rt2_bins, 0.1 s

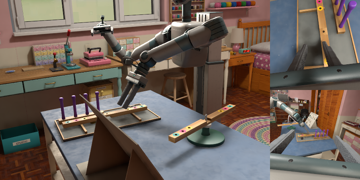R 618 -166 372, 13 99 -10, 99 -14 -5, 128. L 620 552 85, 57 16 -80, 25 -97 -1, 48. Base. Camera 828 1809 548, -20 -93 -29, -97 22 -4

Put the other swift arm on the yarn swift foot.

0 128 128 128 128 128 128 0 129 126 127 128 128 128 159 128 128 128
